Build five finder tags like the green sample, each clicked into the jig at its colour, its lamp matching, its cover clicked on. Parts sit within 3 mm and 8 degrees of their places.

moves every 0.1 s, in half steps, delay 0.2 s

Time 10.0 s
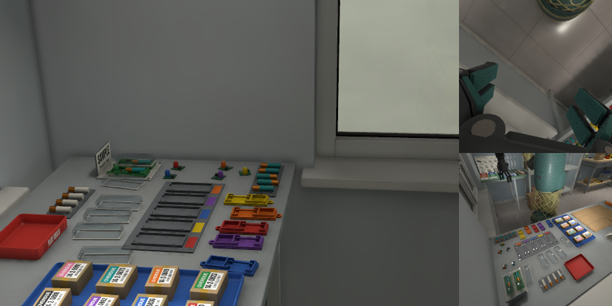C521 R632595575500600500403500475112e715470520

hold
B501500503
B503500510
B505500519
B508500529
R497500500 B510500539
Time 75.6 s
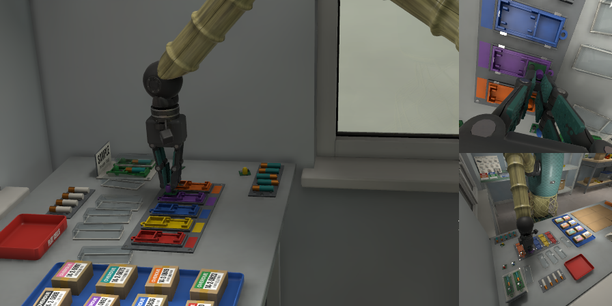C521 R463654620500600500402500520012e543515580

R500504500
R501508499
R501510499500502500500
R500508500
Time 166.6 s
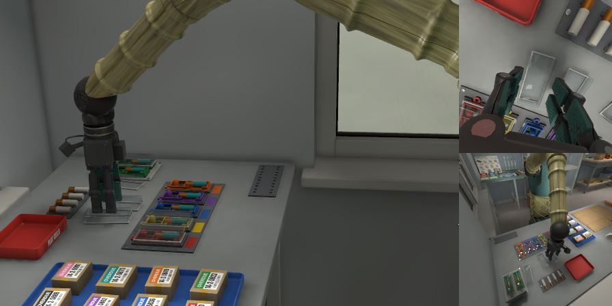C521 R431654593500600500504500600049e513525539

R501520499500502500500
R500522497
R500516497
R500510500
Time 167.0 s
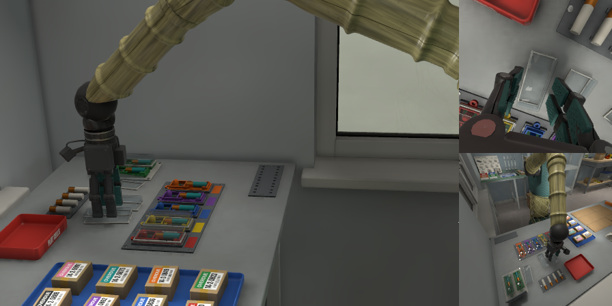C521 R431658593500600500505500600049e512528540

hold
R500502500500500500480
hold
hold
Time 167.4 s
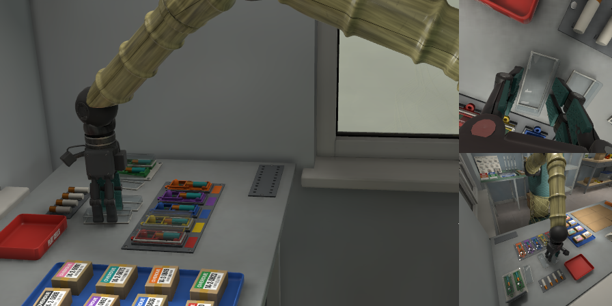C521 R431659593500600500505500600042e512529540

hold
R500496500
R500484500
R501466499
R503444497
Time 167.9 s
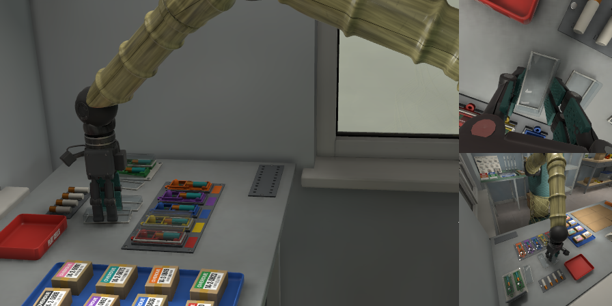C521 R431658593500600500505500600042e512528540

R508432500
R530448503501504499500
R555472507500506500500
R584488511500508500500
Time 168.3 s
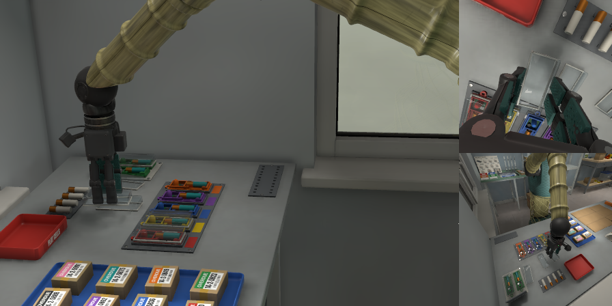C521 R436646593500600501507499600042e515519537

R605494513499510499500e542436511
R613500512499510499500e543442515
R606508510500510497500e539454514
R582524508500508497500e523476514
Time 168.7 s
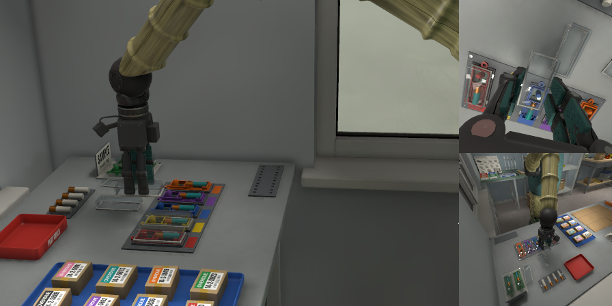C521 R455645596499600500513500599042e524505539

R552536504499506499500
R525536504
R508528500
R500512500
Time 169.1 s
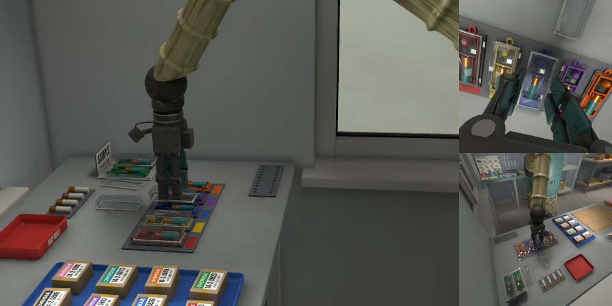C521 R468651597500600499518501598042e527503543

R499502499
hold
hold
R500500500
R500504500
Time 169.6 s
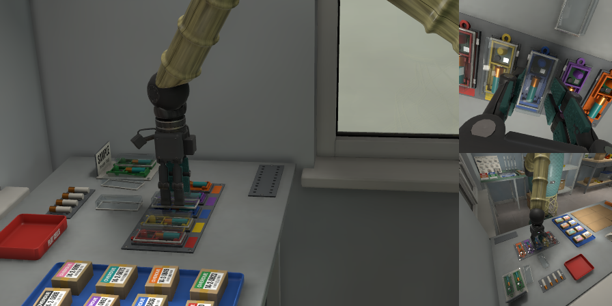C521 R468653597500600500518500598042e526504543

R500508497503500500500
R500510497
R499510499
R500510500
R500512500
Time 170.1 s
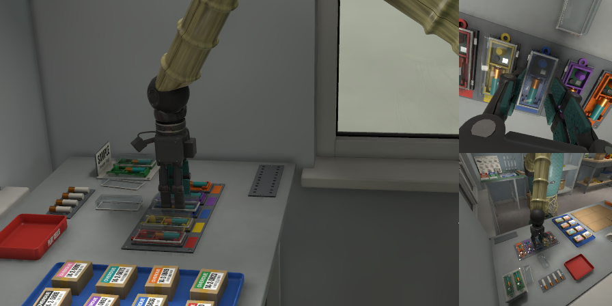C521 R468655597500600501518499598042e525506543

R500512500
R500514500
R500518500
R500524500
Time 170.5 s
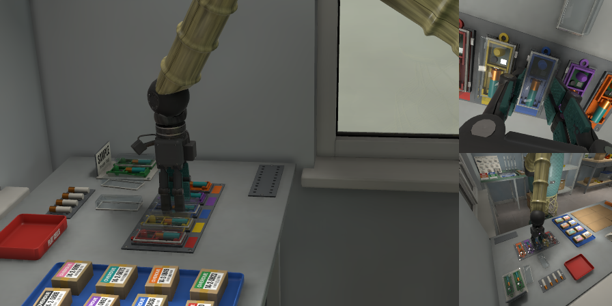C521 R468656597500600501518499598042e525507543

R501526499
R501530499
R501532499
R500502500
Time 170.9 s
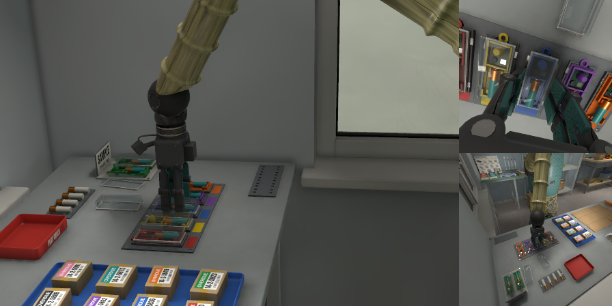C521 R468656597500600501518499598042e525507543

hold
hold
hold
hold
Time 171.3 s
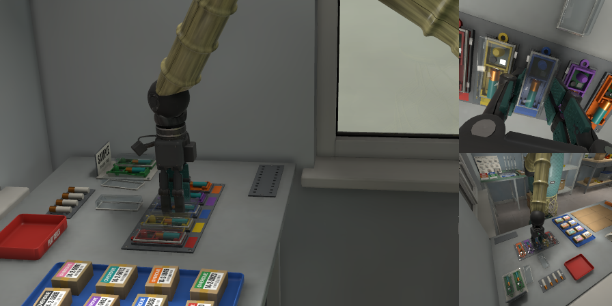C521 R468657597500600501517499598042e525507543

hold
R499502499499500499510
R500502497499500499507
R501500499
hold
